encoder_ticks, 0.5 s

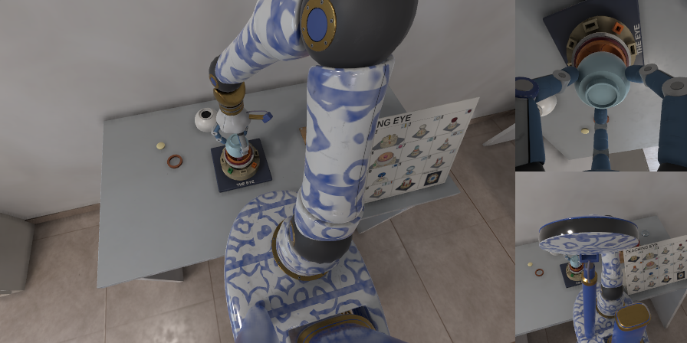R joints 11 17 29 125 -13 41 -105, 403 93 156, -1 0 -100, -67 74 0, 60, tips 0 -37 146, 34 19 146, -33 19 146. Torso joints 579. Base. Head -15 64. Camera 0 135 762, 42 -11 -90, -26 -97 0
2172,2244,2379,3474,1903,2511,853,60,0,-37,146,34,19,146,-33,19,146,579,0,0,2048,1877,2776

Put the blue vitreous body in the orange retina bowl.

2165,2265,2369,3480,1886,2487,865,45,0,-24,143,17,10,141,-17,9,141,579,0,0,2048,1878,2775
